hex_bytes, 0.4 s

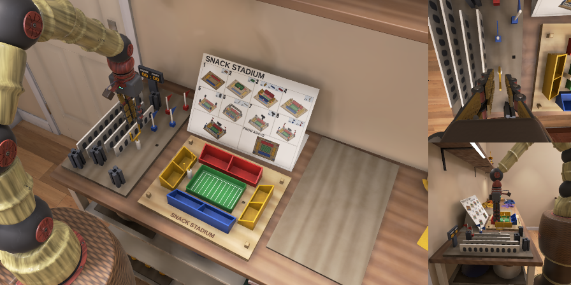R -278 922 898, 1 100 0, 88 -1 -47, 22. Base. Camera 1085, -1 76 65, 100 1 0

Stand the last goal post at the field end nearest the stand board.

7FE8038467FF7FF7F2D54800800800
